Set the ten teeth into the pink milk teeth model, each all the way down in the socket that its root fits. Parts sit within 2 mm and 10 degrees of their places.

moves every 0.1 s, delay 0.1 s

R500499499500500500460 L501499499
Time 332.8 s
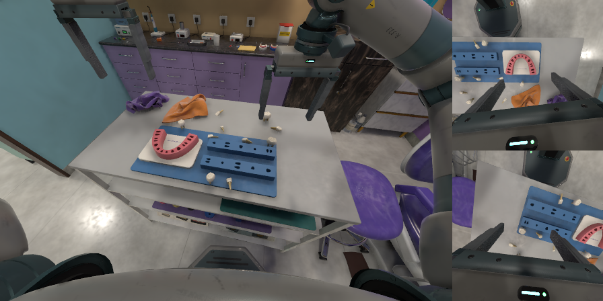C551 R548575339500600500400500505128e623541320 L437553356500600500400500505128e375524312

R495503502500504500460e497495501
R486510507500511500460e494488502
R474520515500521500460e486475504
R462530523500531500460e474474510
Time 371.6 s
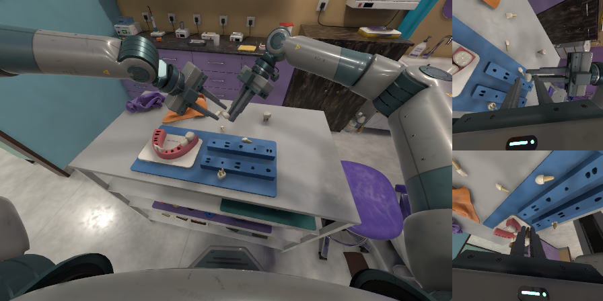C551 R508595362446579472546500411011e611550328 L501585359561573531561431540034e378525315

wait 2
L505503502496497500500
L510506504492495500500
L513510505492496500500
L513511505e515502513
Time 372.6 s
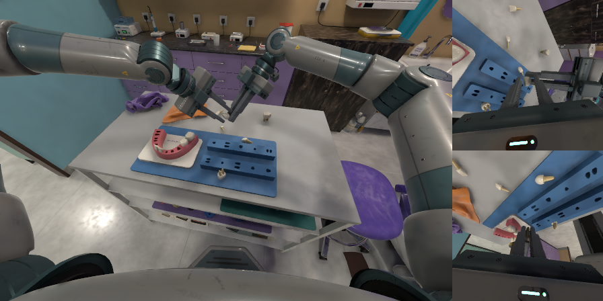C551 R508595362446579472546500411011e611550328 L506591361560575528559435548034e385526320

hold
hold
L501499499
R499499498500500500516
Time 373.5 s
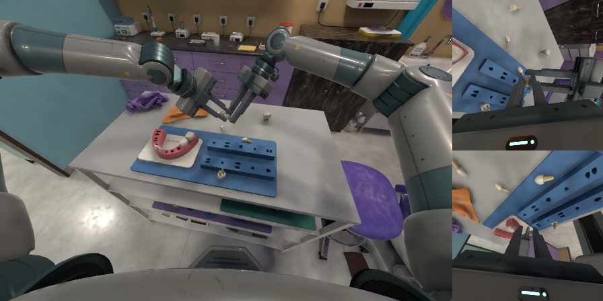C551 R508595362446579472546500411027e611550328 L506591361560575528559435548020e385526321

R513487504505494500492 L482487493500500502500
R519491505513484500500 L464490489498501507500
R521502503522473499500 L446498488496503513500e477493478
R522514501528462498500 L432508488494504518500e476493476
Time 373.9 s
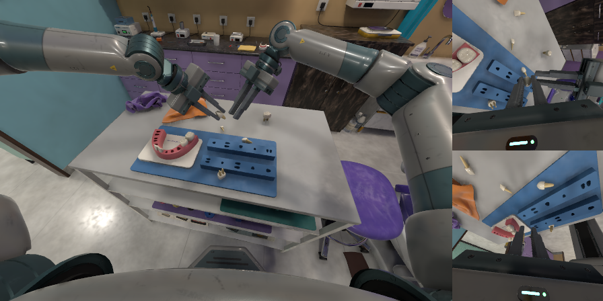C551 R513593364450583474560512421019e612548327 L495588359555579526564440548020e378524315

R522521500530456497500 L424515489493505522500e478495478
R521526500529452495500 L421520489492505524500e481498481
R520527499527450494500 L420522489491505524500e485499484
R519528498525449493500 L420523489490505524500e488500487
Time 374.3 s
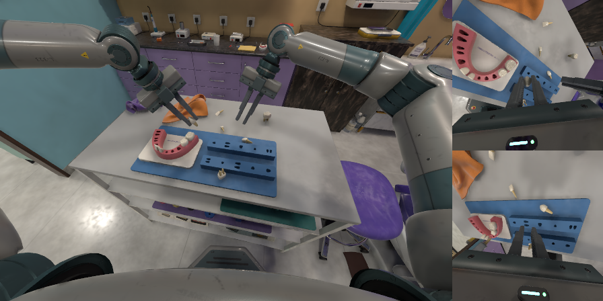C551 R521602364467593483592527473019e612550327 L468594356534593516579463548020e370523307

R518528498523448492500 L421522489490506524500e491500490
R518528497520448490500 L427520490491506522500e494501493
R518527497518448489500 L437517491492505520500
R517525498514452489500 L452512494494503516500
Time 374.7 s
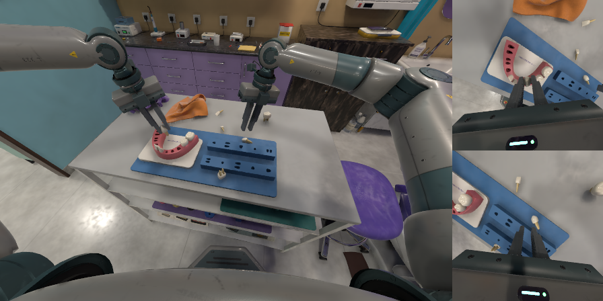C551 R527612363486599493591516539019e611551328 L443602353510599504589489545020e366524302

R515521498510458490500 L467508496496502511500
R512516498507468492500e493499503 L482504497
R508510498504478494500 L492501498499501503500
R505505499502488496500
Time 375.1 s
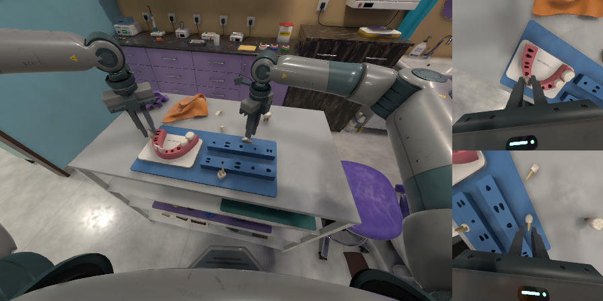C551 R531618363498600499567502575019e610550328 L434604352501600500590499543020e366524302

hold
L501499499
R501499499
hold
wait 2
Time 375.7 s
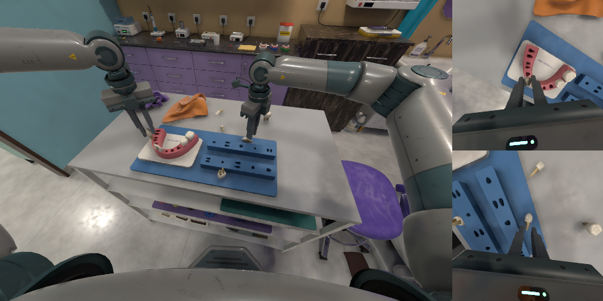C551 R532618363500600500563500577019e609550328 L434603352500600500590500543020e366524302

hold
R502499499
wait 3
R500500498500500501503 L502508499499500499500
R500503498 L503518499
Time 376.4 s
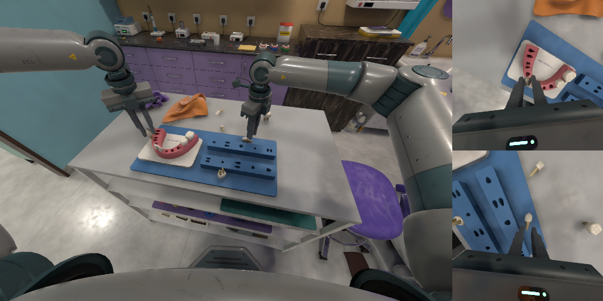C551 R532618363500600500563500577019e610550328 L434603352500600500590500543020e366524302

R500508498 L502524500499500499500
R500513499 L502524500500500499500
R501515499 L501522499
R500514499 L501519498
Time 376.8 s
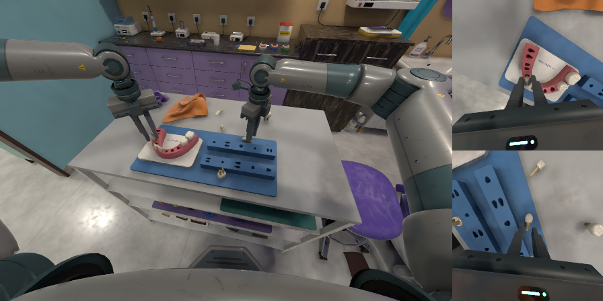C551 R532621363500600500563500577022e610552328 L434612352501600499590499543020e366528304

R501514499 L500515499
R501513499 L501511499
R501513499 L501506499
R501512499 L501502499
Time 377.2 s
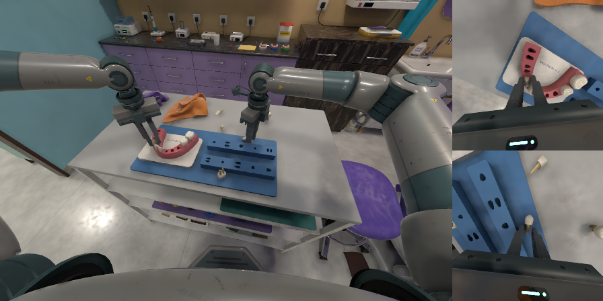C551 R532626363500600500563501577022e610555328 L434617352502600499590499543020e366531304

R501508499
hold
R501500499501500500500
hold
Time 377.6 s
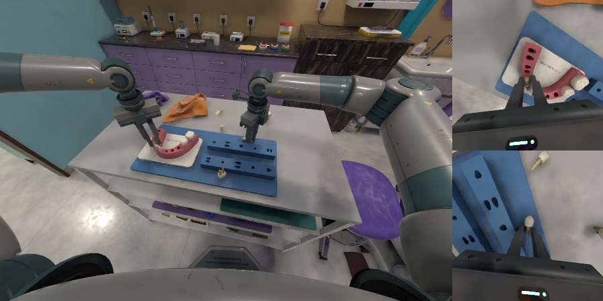C551 R532629363500600500563501577022e610557328 L434618352502600499590499543020e366531304

hold
R500499499500500500478 L501499499500500500514
L501499499500500500509
hold
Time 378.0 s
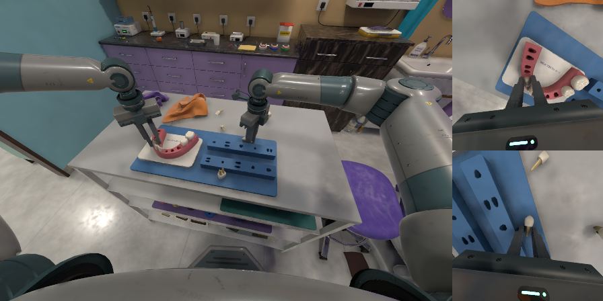C551 R532629363500600500563500577018e610557328 L434618352502600499590499543032e366531304

L501499499
R501497499 L501497499
R501488499 L501488499
R500476498500500501500 L503475498500501499500e501488497
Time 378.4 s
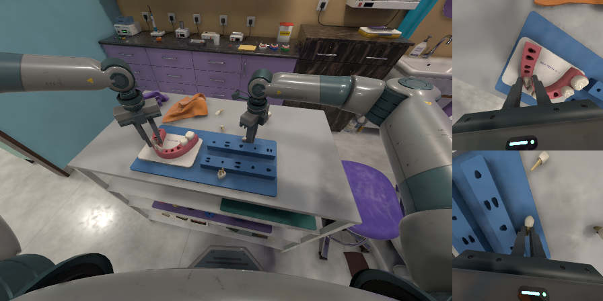C551 R532628363500600500563500577012e610556328 L434617352502600499590499543029e366530304

R492462494501496505500 L512463497500505494500
R480453488501491512500 L525455494501509486507
R462451479503483521500 L545453490503517474500
R447454471506477530500 L563453486505524463500
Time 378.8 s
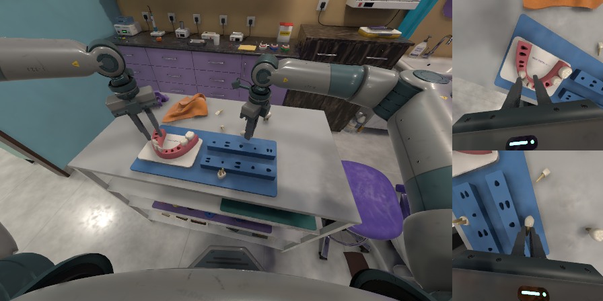C551 R525614360487599501555506583012e612552327 L442603351516599499593485534036e363528300

R437460466510473536500 L576455483509528456500e482526485
R434463464513472539500 L580458483512528453500e485533490
R439468466514474537500 L576465485514523456500e490535496
R447472470514478533500 L567473487514518463500e495532502
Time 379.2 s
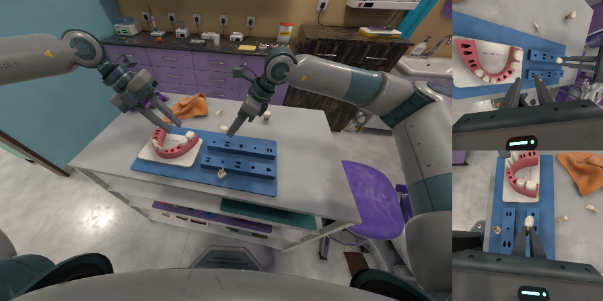C551 R503601348447585504522509597012e619561324 L468589345563578497578437499036e358537296

R459479477512484525500 L551485491511511474500
R472486483509490518500 L536495494507506484500
R484492490506495511500 L520500496503503492500
L510500497
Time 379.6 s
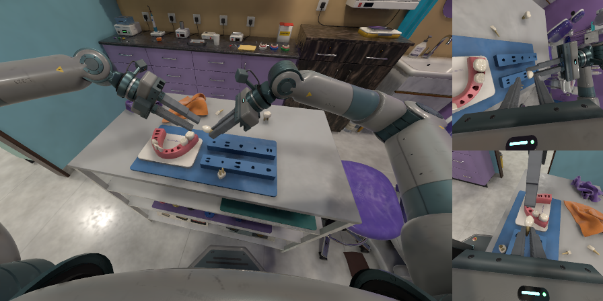C551 R491595342428569504506500600012e620570322 L482585343579561496560421485036e358544298

R499498497501499502500
hold
R501499499
L502500499
L507503498499500502500
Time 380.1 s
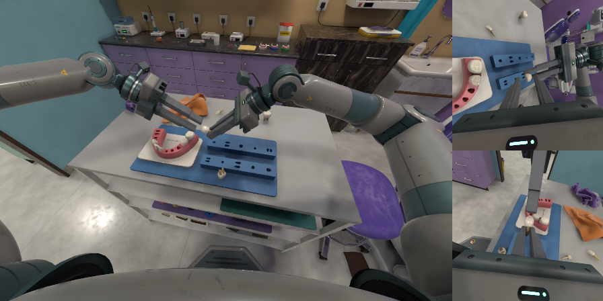C551 R491595342426568504505500600012e621571321 L483585343580560496559421485036e358544299

L513506497498501503500
L516508497498501503500
L516509498
L513508498
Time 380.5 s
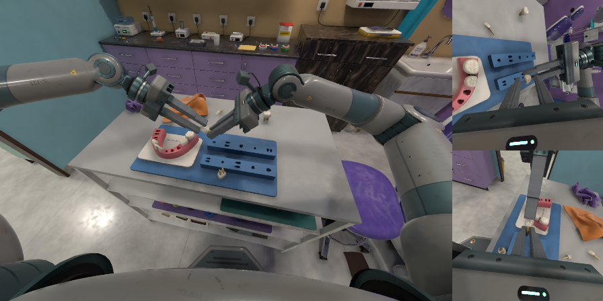C551 R491595342426568504505500600012e620571321 L488588342578562494561422486036e362543303

L509506498
L506503498
L503501499500500500464
hold
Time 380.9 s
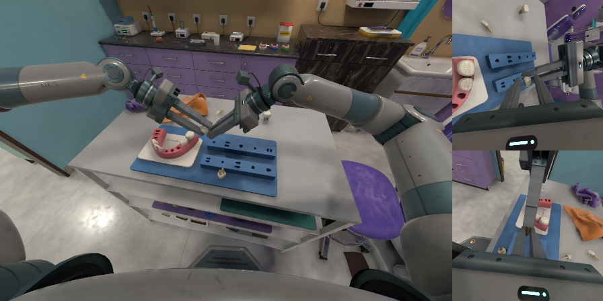C551 R491595342426568504505500600012e621571321 L490590342578563494561422486021e363543305

hold
hold
R500499499500500500516
hold
hold
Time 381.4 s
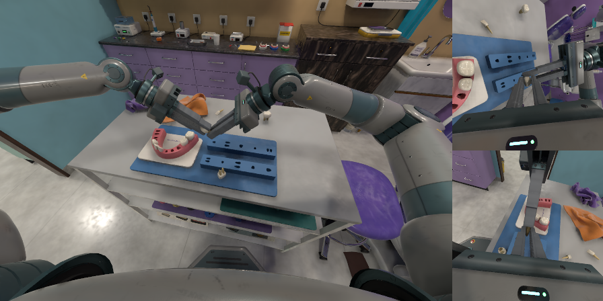C551 R491595342426568504505500600025e620571321 L490590342578562494561422486020e363543305

hold
R502498498 L499498498
R507493498 L491493499503502501500
R514487498e512490494 L482488500508506502500
R516484498 L477489501519516504500
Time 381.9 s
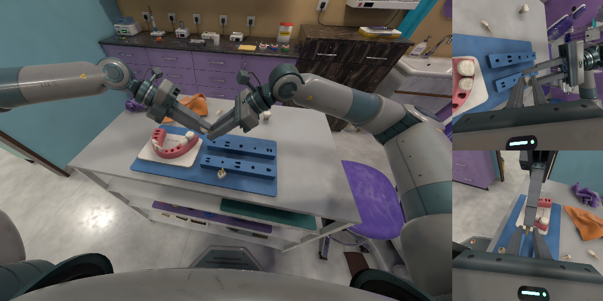C551 R491594342426568504505500600028e621570321 L489589342578563494561422485020e363543304

R515486498 L477494501531527507500
R510491498 L479501502539537510500
L482506502542542511500e505498506
L485509502541545511500e509497510
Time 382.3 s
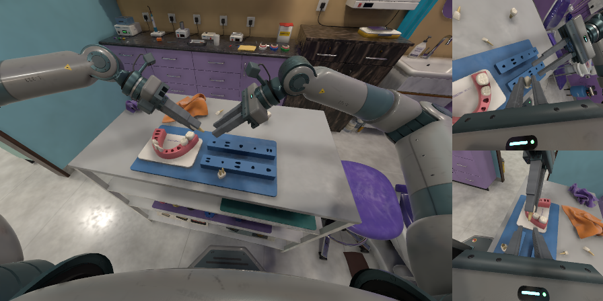C551 R497590342426568504505500600028e625567319 L480588343570571494554443438020e361543302

L486510502540547511500e508499510
L486510501538549512500e510499512
L487510501536551512500e511498513
L487511501534553512500
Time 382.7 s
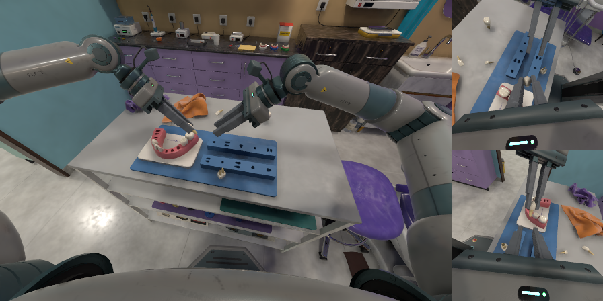C551 R497589341426568504505500600028e625567319 L475591344556583495510488401020e364542305

L487510502532554512500
L487510502529555512500
L486510501526556512500e513500514
L486510501524558513500e514496514
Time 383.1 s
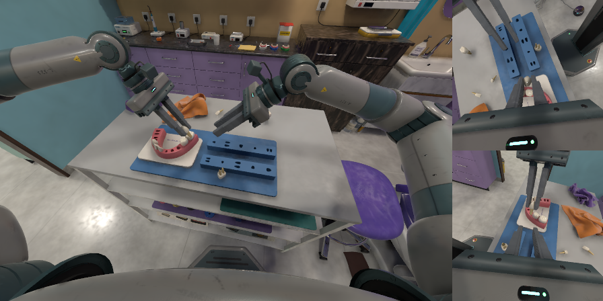C551 R497589341426568504505500600028e625567319 L470595345541591497446521418020e367543310

L486509501522559513500
L486509501519559513500
L487509501516560513500
L486509502514560513500e515500514
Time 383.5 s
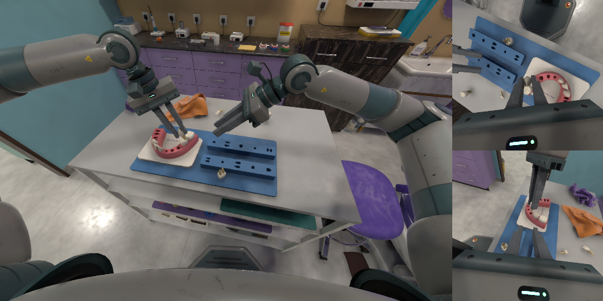C551 R497589341426568504505500600028e625567319 L465599345524597498405524481020e371542314

L486509502511560513500e516498514
L487508501508557513500e515497513
L489507501506551512500
L491504501504539509500
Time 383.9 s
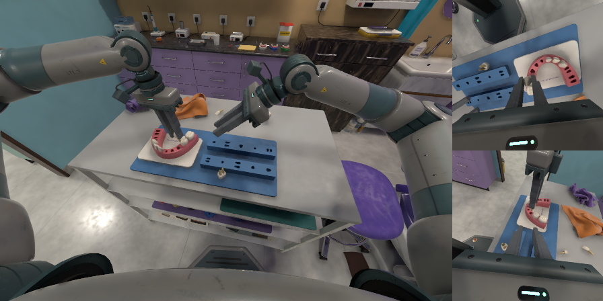C551 R497590341426568504505500600028e625567319 L460602346508600499414507551020e376542318

L494503500502527507500
L497501499501515504500
L499500499
hold
